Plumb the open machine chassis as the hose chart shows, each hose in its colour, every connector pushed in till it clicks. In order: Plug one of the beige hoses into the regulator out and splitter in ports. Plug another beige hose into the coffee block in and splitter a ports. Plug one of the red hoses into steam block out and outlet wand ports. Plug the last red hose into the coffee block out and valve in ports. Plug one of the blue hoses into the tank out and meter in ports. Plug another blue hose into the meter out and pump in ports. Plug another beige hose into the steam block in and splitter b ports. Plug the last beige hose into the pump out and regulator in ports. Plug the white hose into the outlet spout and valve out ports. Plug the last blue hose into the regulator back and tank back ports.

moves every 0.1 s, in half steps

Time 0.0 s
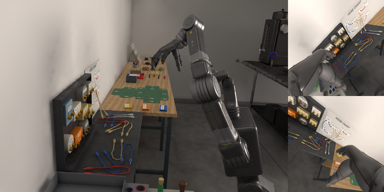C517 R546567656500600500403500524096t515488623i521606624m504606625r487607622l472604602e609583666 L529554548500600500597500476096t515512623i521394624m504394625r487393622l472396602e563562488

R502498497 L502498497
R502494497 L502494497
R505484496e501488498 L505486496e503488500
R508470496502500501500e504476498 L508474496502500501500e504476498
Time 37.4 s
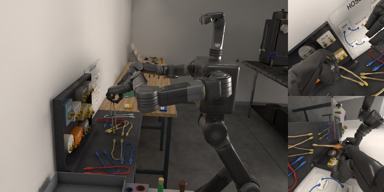C517 R464615638430570483524500403010t517529607i518564608m506543574r490540566l479539560e553591709 L457616598471595512595530488000t519463607i522448609m507455562r490457556l478458551e509581510

L440462460t499489493i499510493
L460470433t500491495i500508495
L482478424t500491495
L492484430
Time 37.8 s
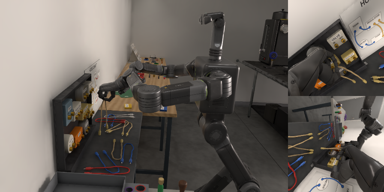C517 R464615637430570483524500403010t517529607i518564608m506543574r490540566l479539560e553591709 L449611586471595513594530488000t519463607i521448609m507455562r490457556l478458551e510578502

L499488447e515490456
L501494461
L501496476
hold
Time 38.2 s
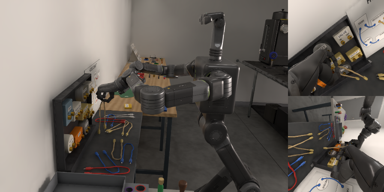C517 R464615638430570483524500403010t517529607i518564608m506543574r490540566l479539560e553591709 L448610579471595513594531488000t519463607i522448609m507455562r490457556l478458551e513577495

hold
hold
hold
hold
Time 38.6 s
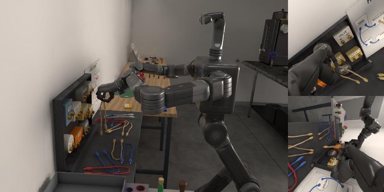C517 R464615638430570483524500403010t517529607i518564608m506543574r490540566l479539560e553591709 L448610579471595512594531488000t519463607i522448609m507455562r490457556l478458551e513577495

L504498498
hold
L502498497
hold
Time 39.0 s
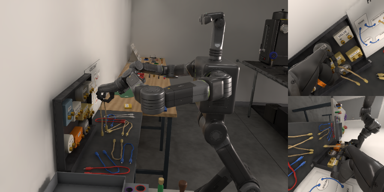C517 R464615638430570483524500403010t517529607i518564608m506543574r490540566l479539560e553591709 L449610579471595512594531488000t519463607i522448609m507455562r490457556l478458551e513577494

hold
hold
hold
hold
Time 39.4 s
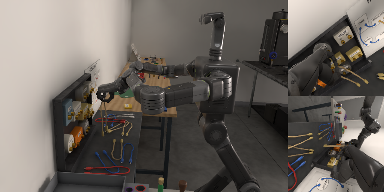C517 R464615638430570483524500403010t517529607i518564608m506543574r490540566l479539560e553591709 L448610579471595512594531488000t519463607i522448609m507455562r490457556l478458551e513577494

hold
hold
hold
hold
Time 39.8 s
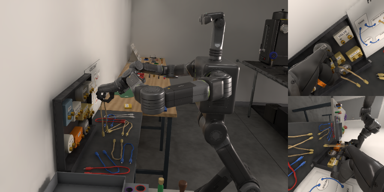C517 R464615638430570483524500403010t517529607i518564608m506543574r490540566l479539560e553591709 L448610579471595512594531488000t519463607i522448609m507455562r490457556l478458551e513577494

hold
hold
L498502489497500500500
L493506480494498501500
L492510474489496502500
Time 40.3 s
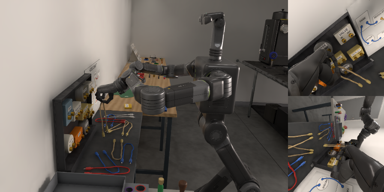C517 R464615638430570483524500403010t517529607i518564608m506543574r490540566l479539560e553591709 L447611576471595510594530488000t519463607i522448609m507455562r490457556l478458551e513577494

L495518476483494502500
L506528482480494503500
L522538487482494504500
L552534491488496503500e504512495
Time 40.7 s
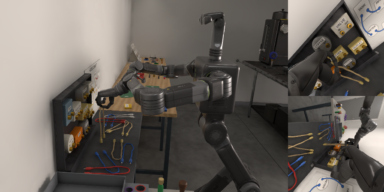C517 R464615638430570483524500403010t517529607i518564608m506543574r490540566l479539560e553591709 L449618573468595496594531488000t519463607i522448609m507455562r490457556l478458551e513578495

L575528493496496502500e508512486
L586526494503494500500e510518483
L588534495504494498500t500490494i500510494e510528490
L582540496505494496500t500488493i500511492e510532493
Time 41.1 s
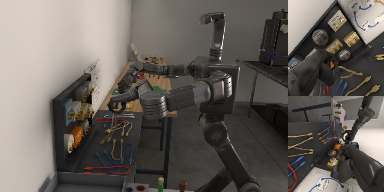C517 R464615638430570483524500403010t517529607i518564608m506543574r490540566l479539560e553591709 L467624572468595496595531491000t518463607i519448609m507455562r490457556l478458551e515582492

L580548497508494496500t500486492i501512491e513538492
L572552496509494492500t501485491i503514490e513538492
L570558497508494486500t501489494i502510493e514540495
L565564496509492482500t500491495i501508494e515542496
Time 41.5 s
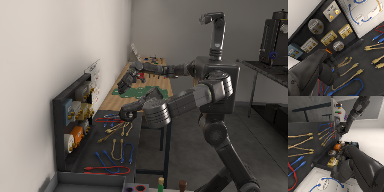C517 R464615638430570483524500403010t517529607i518564608m506543574r490540566l479539560e553591709 L481636572475597501597525497000t518463607i520448609m507455562r490457556l478458551e518590491

L558568496510492480500e518542496
L551574495510494480500e520542493
L545578496510496480500i498508495e523540489
L538580496508498479500e522534491
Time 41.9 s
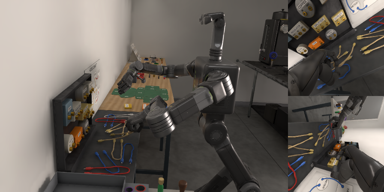C517 R464615638430570483524500403010t517529607i518564608m506543574r490540566l479539560e553591709 L492652571489599507599511503000t520463608i524448609m507455562r490457556l478458551e522599490

L530580497505500479500
L521576498503500482500
L514566498
L506548499501500496500
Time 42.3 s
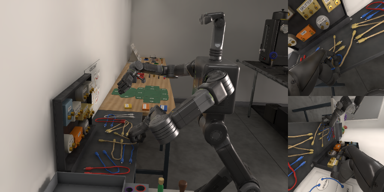C517 R464615638430570483524500403010t517529607i518564608m506543574r490540566l479539560e553591709 L496667571499600509600500503000t520463608i524449609m507455562r490457556l478458551e526606489

L504536498
L501518498
hold
hold
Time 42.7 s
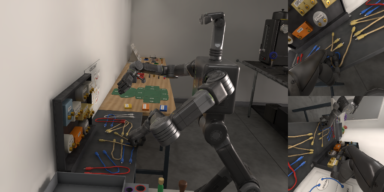C517 R464615638430570483524500403010t517529607i518564608m506543574r490540566l479539560e553591709 L496671571500600509600500503000t520463608i524449609m507455562r490457556l478458551e527608490

hold
hold
hold
hold
hold
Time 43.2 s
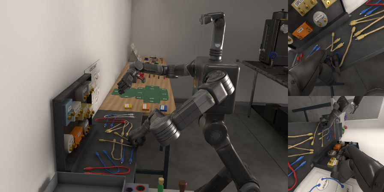C517 R464615638430570483524500403010t517529607i518564608m506543574r490540566l479539560e553591709 L496671571500600509600500503000t520463608i524449609m507455562r490457556l478458551e527608490

Lt498492495i497506495m500500501r500500501l500500501
Lt497498497i495498497m500501505r500502503l500500503
Lt498505499i495490499m500502508r500502506l501502506
Lt499508500i497488500m500500506r500502508
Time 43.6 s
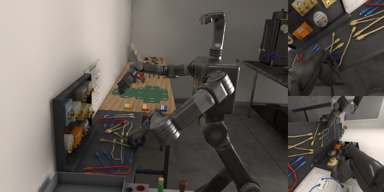C517 R464615638430570483524500403010t517529607i518564608m506543574r490540566l479539560e553591709 L496671571500600509600500503000t518465606i519442607m507457569r490459560l478460555e527608490

Lt499508501i498490501m500500506l500501503
Li499496500m500500505r500500504l500500502
hold
Ll500500502
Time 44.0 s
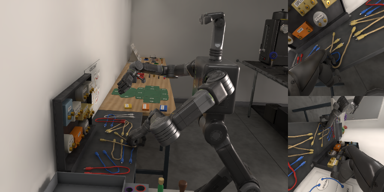C517 R464615638430570483524500403010t517529607i518564608m506543574r490540566l479539560e553591709 L496671571500600509600500503010t517471607i518435608m507457574r490460566l478460558e527608490

R504502495 L501486498500502500500
R506508489 L501466498499502502500e490480497
R509516482 L500450500496510502500l501501501e484468495
R509520477500502500500 L500450500490520500500e481462496
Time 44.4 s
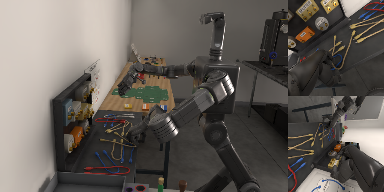C517 R465618635430570483524500403010t517529607i518564608m506543574r490540566l479539560e553592709 L496664571500600507600500498010t517471607i518435608m507457574r490460566l479461560e525604489

R511524476500508500500 L499456502487530500500e481460496
R510526473500514500500 L498460503486534502500
R510528473500516500500 L494468505486534502500
R512526474500518500500 L490474510485534504500
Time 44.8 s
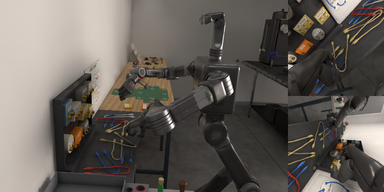C517 R467624631429570490515500401010t517529607i518564608m506543574r490540566l479539560e554594708 L494657572499600496597500475010t517471607i518435608m507457574r490460566l479461560e521597489

R511524476502520501500 L483482512485534504500
R509520477500520500500 L479490512486532505500
R511520478500518500500 L476494509487532508500
R510520480500518500500 L476496505487534508500
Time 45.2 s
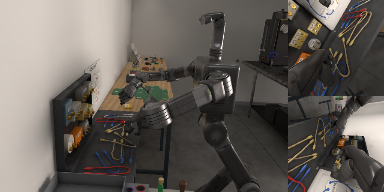C517 R468629627429570500501500400010t517529607i518564608m506543574r490540566l479539560e553597707 L490655574492599487588500452010t517471607i518435608m507457574r490460566l479461560e518592491

R508518479499518502500 L475496504487534508500e489472504
R507516480500520500500 L478498503488534509500e490472503
R509516482502520501500 L476498505490534510500
R509516482502520501500 L479498505490534510500
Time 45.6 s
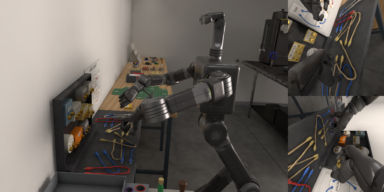C517 R470633623429570509487501401010t517529607i518564608m506543574r490540566l479539560e553603704 L484655575483597481574500432010t517471607i518435608m507457574r490460566l479461560e517587491

R508516483500520500500e497530480 L479496505490534510500
R508516483500520500500e495530479 L479496505490532513500
R508516483500520500500 L478498503490532513500
R508516483500520500500 L479498502490534513500
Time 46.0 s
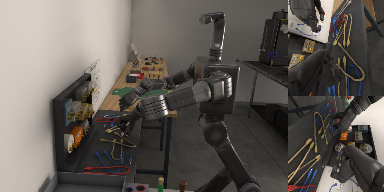C517 R471636621431570519473500404010t517529607i518564608m506543574r490540566l479539560e552610699 L479655576470593480556500417010t517471607i518435608m507457574r490460566l479461560e516583492

R508516483500518503500 L479496502493534512500
R509518482502518501500 L479496502495534514500
R509516482500520500500 L480496503495534514500
R509516482500520500500 L479498502495534514500
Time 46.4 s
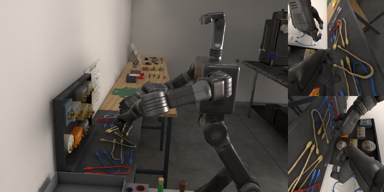C517 R472640617434570529460500408010t517529607i518564608m506543574r490540566l479539560e551617693 L473654577457589484534500406010t517471607i518435608m507457574r490460566l479461560e515580491

R509518482500520500500 L478498503496532515500e497480500
R509518482500520500500 L477498501496532515500
R509518482502518501500 L478498503498534516500
R509520482502518501500 L478498503498534516500
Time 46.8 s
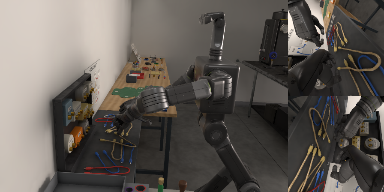C517 R474645614439570538448500415010t517529607i518564608m506543574r490540566l479539560e551624685 L468654578445583494510500401010t517471607i518435608m507457574r490460566l479461560e515576491

R510520480500520500500 L476498502499534514500
R511522478500520500500 L473498503501534516500
R511524476500518500500 L472500504501534516500
R512528474502518501500 L471502506502534517500
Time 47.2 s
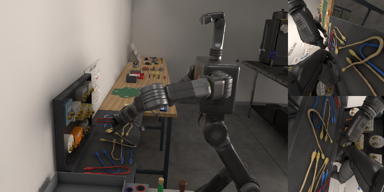C517 R475649610444570545438500422010t517529607i518564608m506543574r490540566l479539560e552631676 L462654579437577507489500401010t517471607i518435608m507457574r490460566l479461560e514573492

R511528476500516503500 L469504505504532515500
R511526476499510502500 L465510504505532514500
R511522478500504500500 L464514505504526511500
R510518483 L466526505502514507500
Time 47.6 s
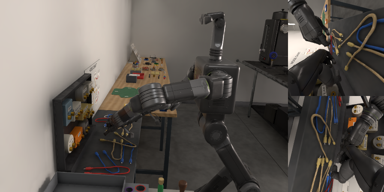C517 R477655605447569549432500427010t517529607i518564608m506543574r490540566l479539560e553635668 L454657581433570524466500406010t517471607i518435608m507457574r490460566l479461560e512574496

R507514488 L476524505500506503500
L488512503
hold
hold
hold
